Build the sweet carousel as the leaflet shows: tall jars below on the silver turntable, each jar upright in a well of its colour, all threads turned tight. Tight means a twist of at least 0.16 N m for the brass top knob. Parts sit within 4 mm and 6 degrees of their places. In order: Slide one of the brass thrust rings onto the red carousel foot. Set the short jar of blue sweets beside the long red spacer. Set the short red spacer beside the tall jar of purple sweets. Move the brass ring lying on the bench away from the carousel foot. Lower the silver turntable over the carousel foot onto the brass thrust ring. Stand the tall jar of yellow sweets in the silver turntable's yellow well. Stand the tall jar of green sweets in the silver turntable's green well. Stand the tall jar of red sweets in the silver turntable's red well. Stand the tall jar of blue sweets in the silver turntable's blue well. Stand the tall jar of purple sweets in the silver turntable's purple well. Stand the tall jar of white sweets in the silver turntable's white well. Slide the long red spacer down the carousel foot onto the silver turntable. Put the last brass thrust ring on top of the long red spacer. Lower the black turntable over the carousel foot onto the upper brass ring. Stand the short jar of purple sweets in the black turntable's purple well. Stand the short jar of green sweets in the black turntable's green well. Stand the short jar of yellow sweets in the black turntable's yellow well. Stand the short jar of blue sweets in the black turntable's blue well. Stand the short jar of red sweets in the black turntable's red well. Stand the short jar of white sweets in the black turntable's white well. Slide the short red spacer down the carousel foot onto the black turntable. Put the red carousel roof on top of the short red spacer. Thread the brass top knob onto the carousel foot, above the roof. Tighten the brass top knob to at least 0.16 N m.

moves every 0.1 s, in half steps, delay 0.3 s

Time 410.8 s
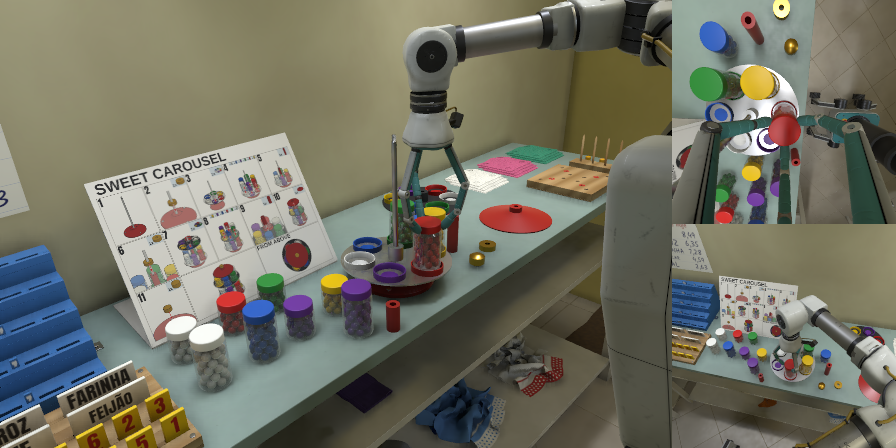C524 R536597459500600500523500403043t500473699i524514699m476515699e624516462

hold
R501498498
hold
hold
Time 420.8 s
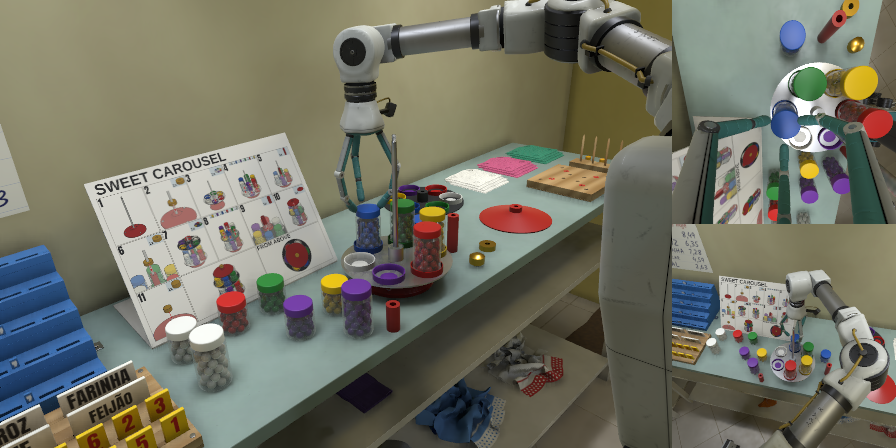C524 R509594486500600500522500403049t500469699i526516699m472516700e596516464

R362508450
R377514432
R420522405
R469526383e485498494
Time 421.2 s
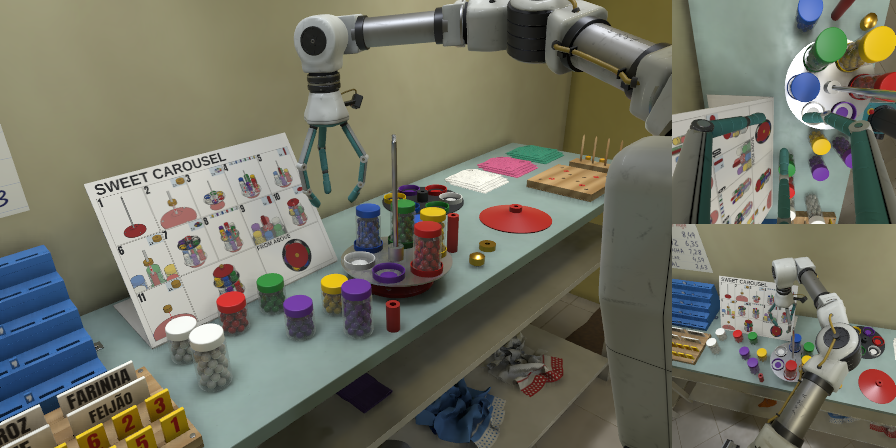C524 R491590482500600500523500403065t500461699i533519699m466520700e580515460

R520528371e535486511
R556526369
R576526374
R584526375
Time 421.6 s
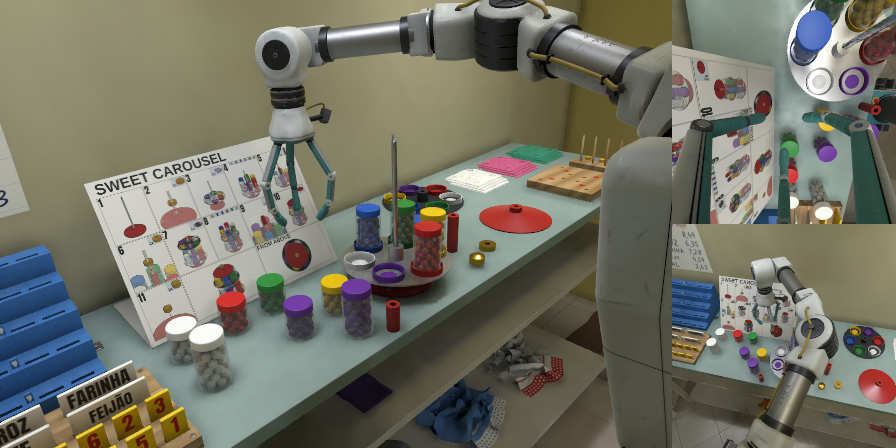C524 R478594468500600500523500403065t500461699i533519699m466520700e567517455

R586524374
R584526375
R573530390
R559534412e522500505
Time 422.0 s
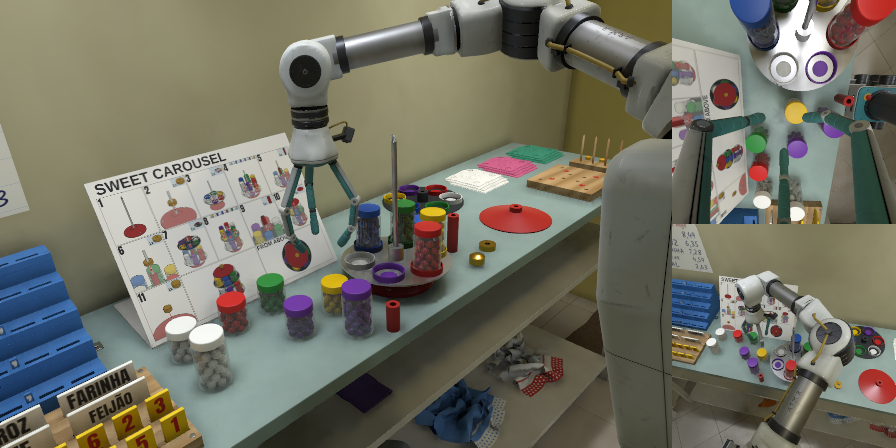C524 R489598448499600501523501403065t500461699i533519699m466520700e576514458

R539526443
hold
hold
hold
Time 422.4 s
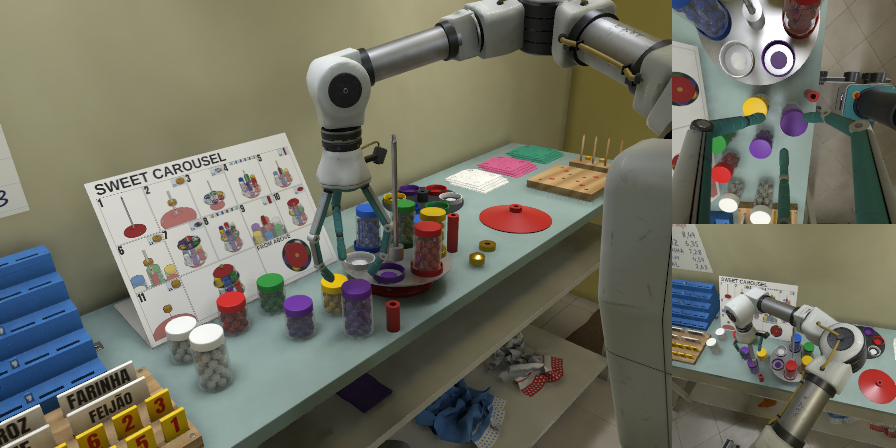C524 R500603432499600501523501403065t500461699i533519699m466520700e583513460

hold
hold
R501512498t500502501i498499500m502498500
R501526498t500504501i496497500m504497500
R501534498t500505500m504497500
